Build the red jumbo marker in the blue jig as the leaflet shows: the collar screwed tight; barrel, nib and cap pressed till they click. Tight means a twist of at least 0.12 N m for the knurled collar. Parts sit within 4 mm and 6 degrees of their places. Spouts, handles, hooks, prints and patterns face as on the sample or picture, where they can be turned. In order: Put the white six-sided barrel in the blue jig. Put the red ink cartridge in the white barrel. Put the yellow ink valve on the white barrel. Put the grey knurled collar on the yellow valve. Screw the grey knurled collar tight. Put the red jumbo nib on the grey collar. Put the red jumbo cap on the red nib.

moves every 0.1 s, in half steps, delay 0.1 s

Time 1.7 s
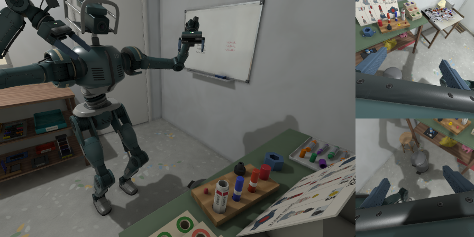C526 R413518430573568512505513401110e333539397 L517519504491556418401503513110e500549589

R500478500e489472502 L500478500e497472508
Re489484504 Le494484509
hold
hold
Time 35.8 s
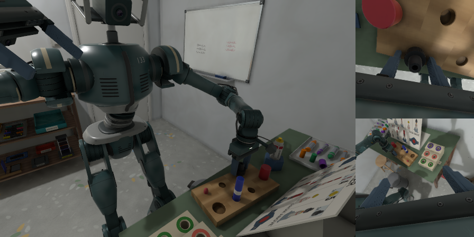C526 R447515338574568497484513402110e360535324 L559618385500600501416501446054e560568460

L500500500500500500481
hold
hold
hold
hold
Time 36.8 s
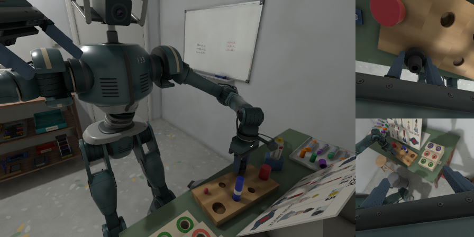C526 R447515338574568497484513402110e360535324 L560614385500600501424501435039e561567460

L515442507500424500500
L523444510500422500500e513472506
L530448512500420500500e516460511
L538450515500420500500e514458513
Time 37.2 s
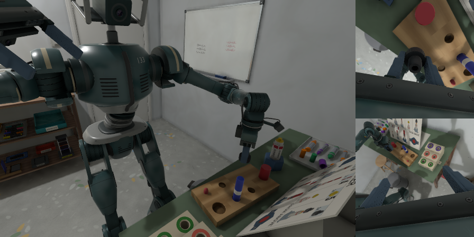C526 R447515338574568497484513402110e360535324 L564602387500600501472501404039e563561461

L541456518500420500500e510468514
L545464519500420500500e509468516
L551470520500420500500e507470516
L555474522500420500500
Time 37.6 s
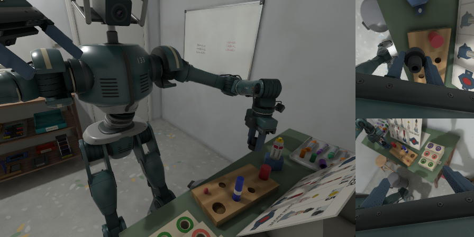C526 R447515338574568497484513402110e360535324 L573593391500600500533500405039e565554464

L555480522502420500500
L557484523502420498500
L557486523500420498500
L557490523500420500500
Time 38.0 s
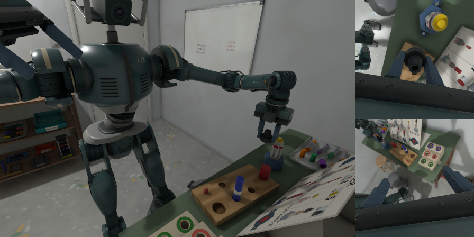C526 R447515338574568497484513402110e360535324 L586588396500600501581501442039e566552466

L557492523500424500500
L551496522500428500500
L539498517500444500500
L528498511500462498500
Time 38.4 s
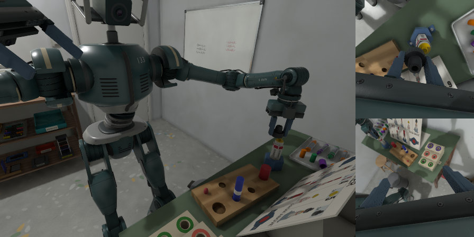C526 R447515338574568497484513402110e360535324 L598587401499600501600501495039e566551466

L513500505502480498500
L504500501
hold
hold
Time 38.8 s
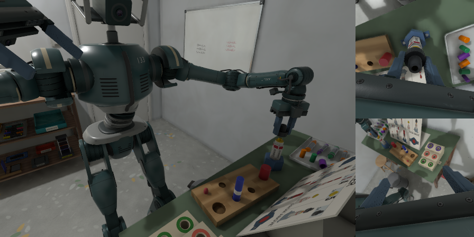C526 R447515338574568497484513402110e360535324 L600587402500600502600500508039e566551465

L500510498498500500500
L502518498
L502520500498500500500
L500518500
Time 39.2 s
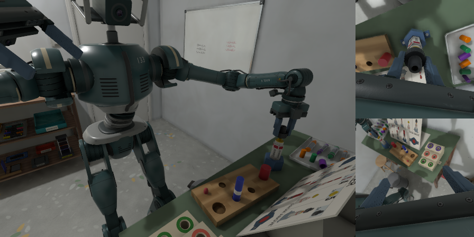C526 R447515338574568497484513402110e360535324 L601589402500600501600500508039e566552466

L500518500
L500518500
L500516500
L500514500
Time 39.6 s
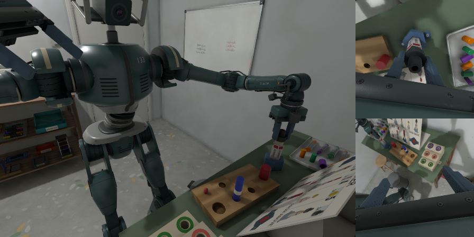C526 R447515338574568497484513402110e360535324 L601593402500600500600500508039e565553467

L500510500
hold
hold
L500508500500530502500
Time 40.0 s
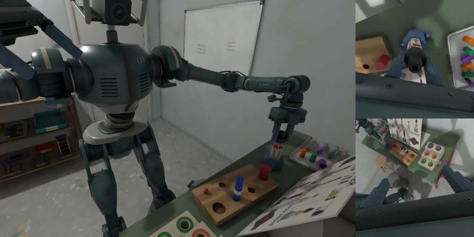C526 R446515338574567497484513402110e360535324 L601594402500600500600500508039e565553467

L500508500500562500500
L500508500500586500500
L500508500500606500500
L500508500500612500500
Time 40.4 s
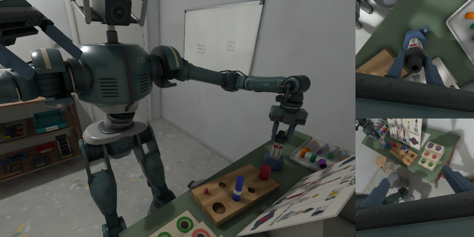C526 R446515338574568497484513402110e360535324 L601594402500600500586500449039e565552467

L500508500500614500500
L500506500500616500500
L502506500500616500500
L502506498500616500500
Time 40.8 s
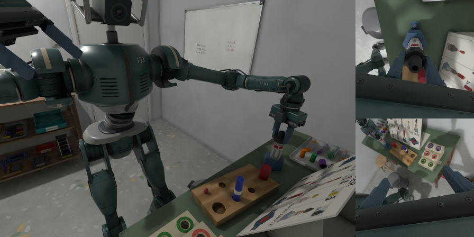C526 R446515338574568497484513402110e360535324 L600594402499600500517501401039e566551467

L500506498500616498500
L500506498500616498500
L502506498498616500500
L502506498498614500500
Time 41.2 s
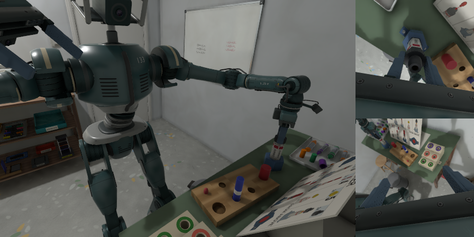C526 R446515338574567497484513402110e360535324 L601594402500600501436501423039e566550468

L500506498498616500500
L500506498500618500500
L500506498500616500500
L500506498498614500500
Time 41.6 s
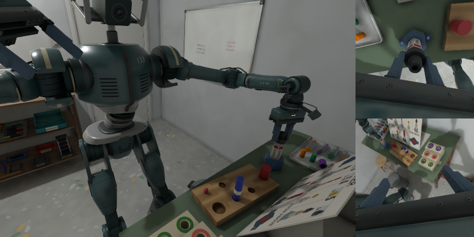C526 R446515338574568497484513402110e360535324 L601594402500600501400500499039e566549468

L500504498498616500500
L498504498498616500500
L498504498498616500500
L498504498500616500500
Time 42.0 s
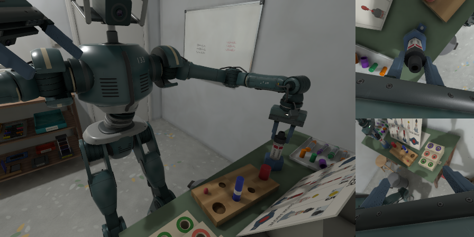C526 R446515338574568497484513402110e360535324 L601594402500600500435500576039e566548468

L498504498500614500500
L498504498498614500500
L498504498498616500500
L498504498500616500500
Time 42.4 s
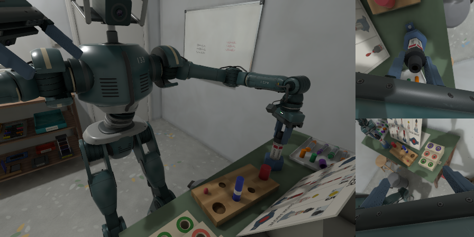C526 R446515338574568497484513402110e360535324 L601594402500600500517500599039e566547469

L498504498500612500500
L498504500498596500500
L498504500498576502500
L498504500500544502500
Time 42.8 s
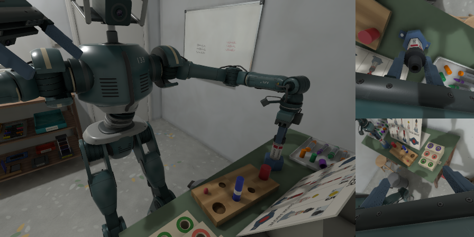C526 R446515338574568497484513402110e360535324 L601594402500600500577500564039e566547469

hold
hold
L500500500500500500500
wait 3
L500500500500500500511
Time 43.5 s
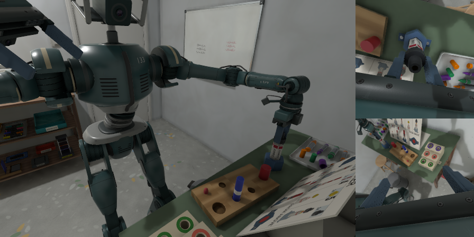C526 R447515338574568497484513402110e360535324 L601594402500600500581500559039e566547469

hold
hold
hold
L500500500500498500500
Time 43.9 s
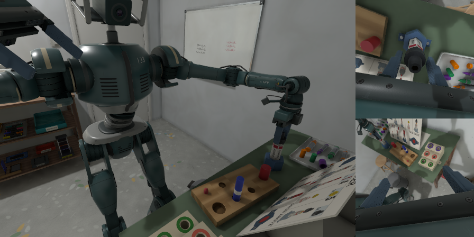C526 R447515338574568497484513402110e360535324 L601594402500600500581500559050e566547469

L500502500500476502500
L498502500500448502500
L498502500500418500500
L500500500500396500500
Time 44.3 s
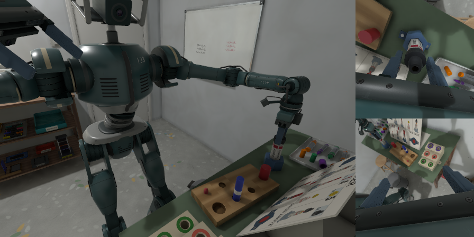C526 R447515338574568497484513402110e360535324 L601595402500600500554500584050e566547469

L500500500500386500500
L500502500500384500500
L500502500500384502500
L500500500500384502500
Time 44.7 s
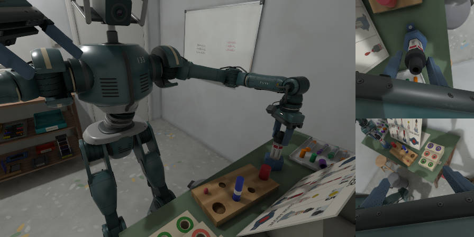C526 R447515338574568497484513402110e360535324 L601595402500600500469500595050e566548469

L500498500500384500500
L500500500500382500500
L500500500500384500500
L500500500500384500500
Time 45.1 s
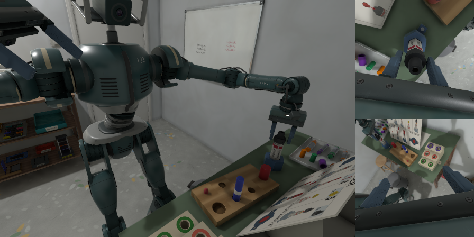C526 R447515338574568497484513402110e360535324 L601595402500600500406500535050e566549468

L500500500500386500500
L500500500500386502500
L500500500500382502500
L500500500500382500500
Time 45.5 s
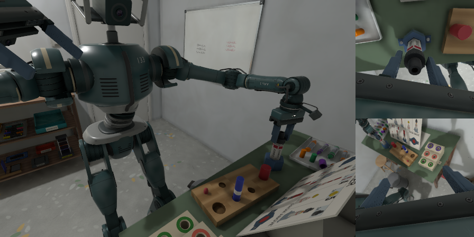C526 R447515338574568497484513402110e360535324 L601595402500600500413500450050e566550468

L500500500500384500500
L500500500500384500500
L500500500502384500500
L500500500502384502500
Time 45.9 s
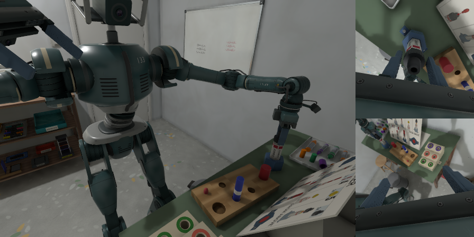C526 R447515338574568497484513402110e360535324 L601595402500600501484501401050e566552467

L500500500500384502500
L500500500500382500500
L500502500500384500500
L500500500500382500500
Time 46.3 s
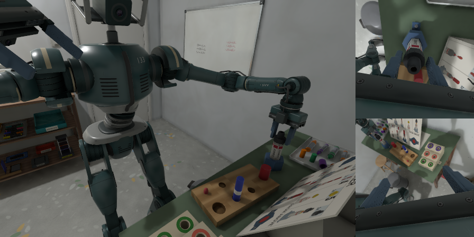C526 R447515338574568497484513402110e360535324 L601595402499600500567501426050e565553467

L500500500500384500500
L500500500500384500500
L500500500500400502500
L500500500500420502485
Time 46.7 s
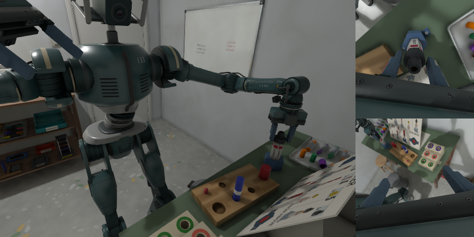C526 R447515338574568497484513402110e360535324 L601595402500600500600500500050e565555467

L500500500502454500500
L500500500500484500500
L500500500500496500500
L500500500500502500500
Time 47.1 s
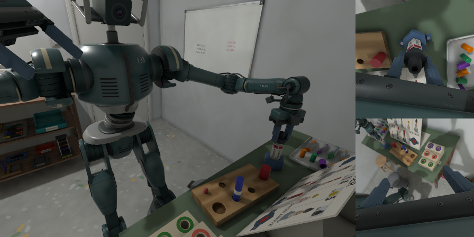C526 R447515338574568497484513402110e360535324 L601595402500600500598500522039e565555466

L500500500500526500500
L500500500500554500500
L500500500500582500500
L500500500500604500500
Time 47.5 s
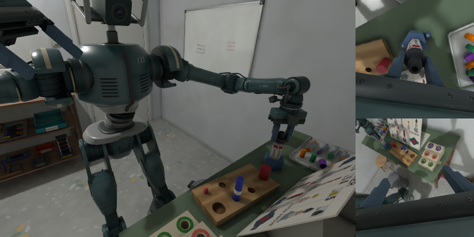C526 R447515338574568497484513402110e360535324 L601595402500600500599501484039e565554467

L500500500500616500500
L500500500500616500500
L500500500500616500500
L500500500500618500500
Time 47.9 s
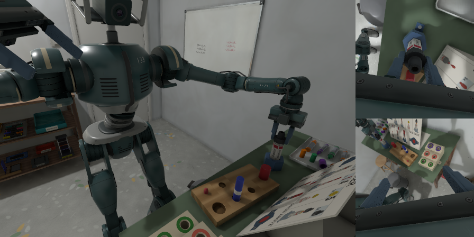C526 R447515338574568497484513402110e360535324 L601595402500600501550501413039e565553467

L500500500498616500500
L500500500500616500500
L500500500500620500500
L500500500500618500500
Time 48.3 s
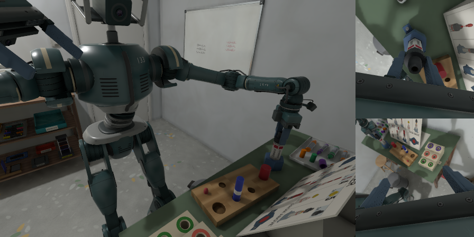C526 R447515338574568497484513402110e360535324 L601595402500600501464501407039e566551468

L500500500500618500500
L500500498500618500500
L500500498500618500500
L500500500500616500500
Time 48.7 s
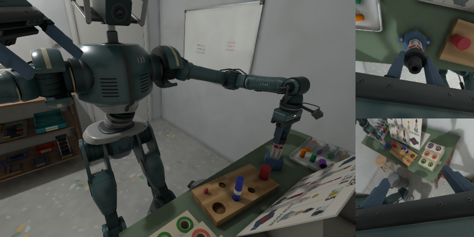C526 R447515338574568497484513402110e360535324 L601595402500600501405500469039e566550468

L498500500500620500500
L498500500500620500500
L498500500500618500500
L498500500500616500500
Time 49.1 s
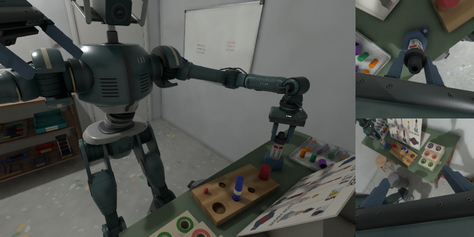C526 R447515338574568497484513402110e360535324 L601595402501600501417500555039e566549468

L498500500500618500500
L500500500500616500500
L500500500500618502500
L500500500500618500500
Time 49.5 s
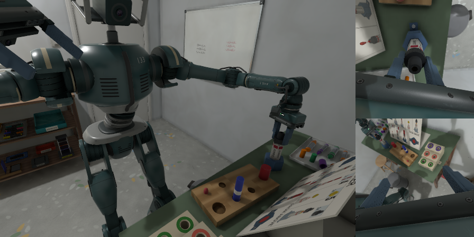C526 R447515338574568497484513402110e360535324 L601595402500600500490500600039e566548469

L498500500500618500500
L498500500500616500500
L500500500500602500500
L500500500500580500500
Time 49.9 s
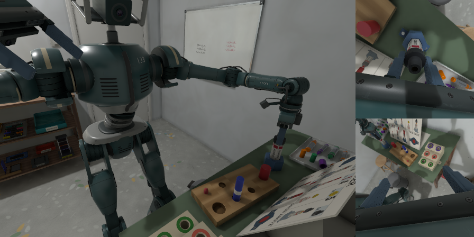C526 R447515338574568497484513402110e360535324 L601595402500600500568500573039e566547469

L500500500500548500500
L500500500500518500500
hold
hold
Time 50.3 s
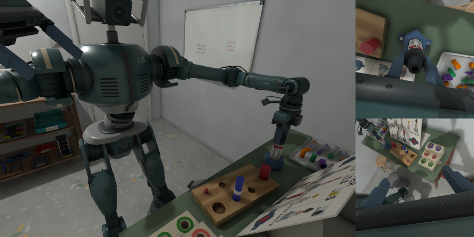C526 R447515338574568497484513402110e360535324 L601595402500600500583500556039e566547469

L500500500500500502511
hold
hold
hold
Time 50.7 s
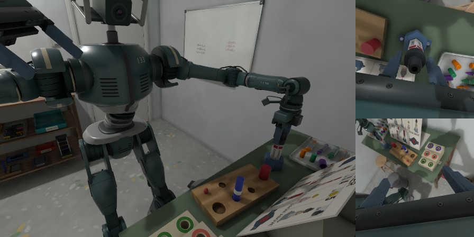C526 R447515338574568497484513402110e360535324 L601595402499600500583500556050e566547469

L500500500500488500500
L500500500500462500500
L500500500500432500500
L500500500500406500500
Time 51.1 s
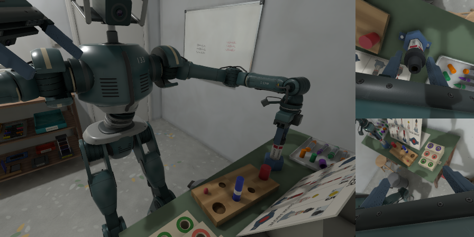C526 R447515338574568497484513402110e360535324 L601595402499600500564500577050e566548469

L500500500500390500500
L500500500500384500500
L500500500500382500500
L500500500500382500500
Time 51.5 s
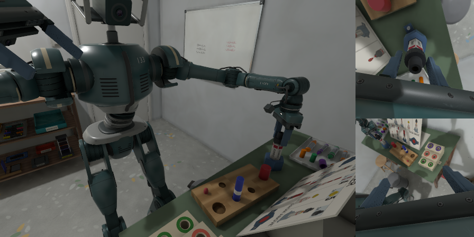C526 R447515338574568497484513402110e360535324 L601595402500600500482500598050e566549469

L500502500500382502500
L500500500500382502500
L500500500500382500500
L500500500500384500500
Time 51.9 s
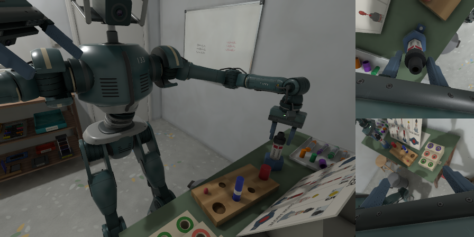C526 R447515338574568497484513402110e360535324 L601596402500600500412500548050e566550468

L500500500500382500500
L500500500500382500500
L500500500500384502500
L500500500500382502500
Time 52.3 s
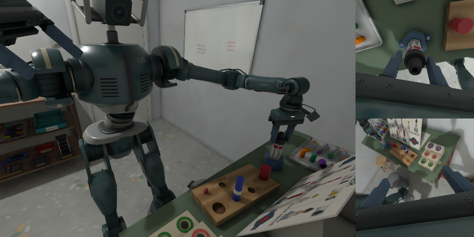C526 R447515338574568497484513402110e360535324 L601595402500600500408500462050e566551468

L500500502502382500500
L500500502502382500500
L500500500500382500500
L500500500500382500500
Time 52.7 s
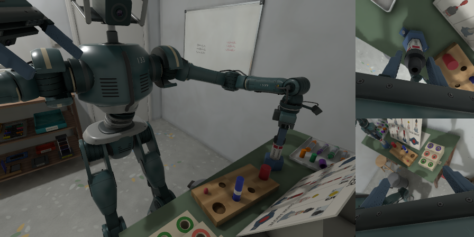C526 R447515338574568497484513402110e360535324 L601596402500600501472501404050e565552467

L500500500500382500500e500500500
L500500500500384500500
L500500500500384500500
L498502500500382502500
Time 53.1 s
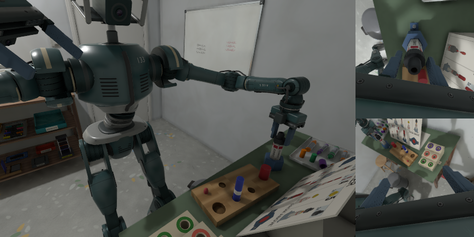C526 R447515338574568497484513402110e360535324 L601596402500600500557500418050e565553467

L500500498500382502500
L500500500500382500500
L500500500500390500500
L500500500500408500500
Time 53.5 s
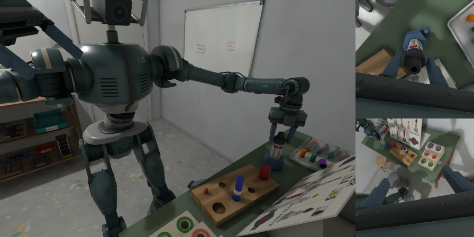C526 R447515338574568497484513402110e359535324 L600596402500600500600500491050e565555467

L500500500500434500485
L500500500500468502500
hold
L500500500500500500500
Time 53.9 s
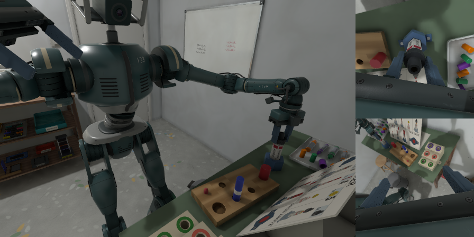C526 R447515338574568497484513402110e359535324 L601596402499600500598501522040e565555467

hold
hold
L500500500500512500495
L500500500500538500500
L500500500500568500500
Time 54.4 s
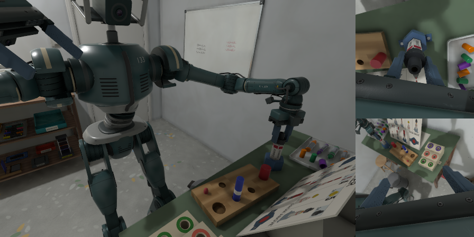C526 R447515338574568497484513402110e360535324 L601596402499600500599501514040e565555467

L500500500500596498500
L500500500500612498500
L500500500500616500500
L500500500500618500500
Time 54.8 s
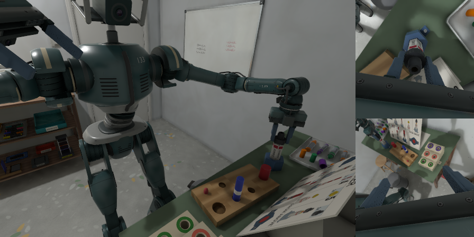C526 R447515338574568497484513402110e360535324 L600596402499600500582501443040e565553467

L500500500500616500500
L500500500500618500500
L500500500498616500500
L500500500498618500500
